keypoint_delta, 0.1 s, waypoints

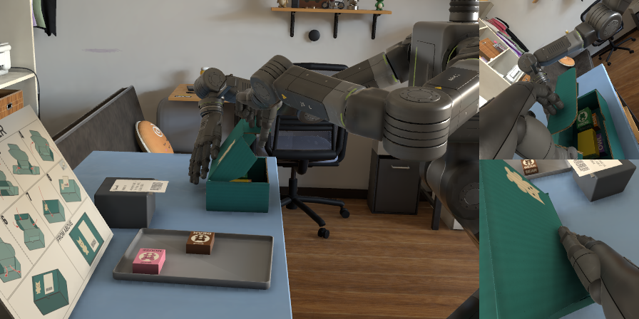R -14 422 1433, 57 82 -10, -60 33 -73, 28, tips 56 104 74, 26 141 100, 5 153 102, -17 145 97, -40 123 85. L 50 297 1270, -8 92 37, 18 38 -91, 58, tips 15 -11 124, 24 -85 125, 7 -83 125, -10 -41 66, -21 -39 60. Base. Camera 1341, 1 27 96, 100 -3 0

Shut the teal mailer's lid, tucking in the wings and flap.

R501500500501498504496501497t498500501i500503495m500500500r499500500l500500500 L504491521503496493501518469t500492500i500505500m500503500r500500499l500500500 B500499500
